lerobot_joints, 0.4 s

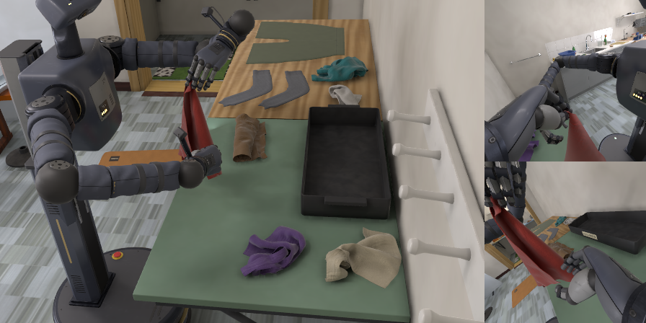R joints 95 64 -112 105 -17 46 160, 433 -130 215, -57 67 -47, 76 65 -1, 34, tips 15 23 124, 21 71 125, 4 73 125, -12 73 122, -28 75 109. L joints 84 13 -50 77 127 -95 -18, 418 -40 402, -51 -13 -85, 20 94 -27, 0, tips 14 -50 122, 22 -55 127, 3 -48 125, -13 -47 122, -27 -49 109. Torso joints 678. Base. Camera 801 -1345 1019, -16 82 -55, 99 15 -6
{"right_j1.pos": 95.1, "right_j2.pos": 63.8, "right_j3.pos": -111.6, "right_j4.pos": 104.9, "right_j5.pos": -16.9, "right_j6.pos": 46.1, "right_j7.pos": 159.9, "right_grip.pos": 35, "right_thumb_x.pos": 15.0, "right_thumb_y.pos": 22.6, "right_thumb_z.pos": 123.8, "right_index_x.pos": 21.1, "right_index_y.pos": 70.6, "right_index_z.pos": 125.1, "right_middle_x.pos": 3.8, "right_middle_y.pos": 72.6, "right_middle_z.pos": 124.6, "right_ring_x.pos": -12.2, "right_ring_y.pos": 73.1, "right_ring_z.pos": 121.7, "right_little_x.pos": -27.8, "right_little_y.pos": 75.2, "right_little_z.pos": 109.2, "left_j1.pos": 83.7, "left_j2.pos": 12.6, "left_j3.pos": -49.5, "left_j4.pos": 77.1, "left_j5.pos": 126.9, "left_j6.pos": -94.8, "left_j7.pos": -18.5, "left_grip.pos": 0, "left_thumb_x.pos": 13.9, "left_thumb_y.pos": -49.9, "left_thumb_z.pos": 122.2, "left_index_x.pos": 22.2, "left_index_y.pos": -55.3, "left_index_z.pos": 127.0, "left_middle_x.pos": 2.9, "left_middle_y.pos": -48.0, "left_middle_z.pos": 125.1, "left_ring_x.pos": -12.5, "left_ring_y.pos": -47.1, "left_ring_z.pos": 122.0, "left_little_x.pos": -27.5, "left_little_y.pos": -49.0, "left_little_z.pos": 109.3, "t1.pos": 678.0, "forward.pos": 0.0, "left.pos": 0.0, "turn_left.pos": 0.0}

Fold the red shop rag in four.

{"right_j1.pos": 93.4, "right_j2.pos": 63.4, "right_j3.pos": -112.4, "right_j4.pos": 110.5, "right_j5.pos": -18.0, "right_j6.pos": 39.5, "right_j7.pos": 159.8, "right_grip.pos": 28, "right_thumb_x.pos": 15.3, "right_thumb_y.pos": 29.9, "right_thumb_z.pos": 123.3, "right_index_x.pos": 21.1, "right_index_y.pos": 65.8, "right_index_z.pos": 124.7, "right_middle_x.pos": 3.9, "right_middle_y.pos": 69.4, "right_middle_z.pos": 125.1, "right_ring_x.pos": -12.2, "right_ring_y.pos": 66.8, "right_ring_z.pos": 121.7, "right_little_x.pos": -27.9, "right_little_y.pos": 68.9, "right_little_z.pos": 109.2, "left_j1.pos": 83.8, "left_j2.pos": 12.5, "left_j3.pos": -49.5, "left_j4.pos": 77.0, "left_j5.pos": 127.0, "left_j6.pos": -94.9, "left_j7.pos": -18.5, "left_grip.pos": 0, "left_thumb_x.pos": 19.9, "left_thumb_y.pos": -81.2, "left_thumb_z.pos": 102.6, "left_index_x.pos": 18.8, "left_index_y.pos": -28.5, "left_index_z.pos": 114.2, "left_middle_x.pos": 4.9, "left_middle_y.pos": -38.2, "left_middle_z.pos": 118.6, "left_ring_x.pos": -12.5, "left_ring_y.pos": -47.1, "left_ring_z.pos": 122.0, "left_little_x.pos": -27.5, "left_little_y.pos": -49.3, "left_little_z.pos": 109.3, "t1.pos": 677.9, "forward.pos": -0.1, "left.pos": 0.0, "turn_left.pos": 0.0}
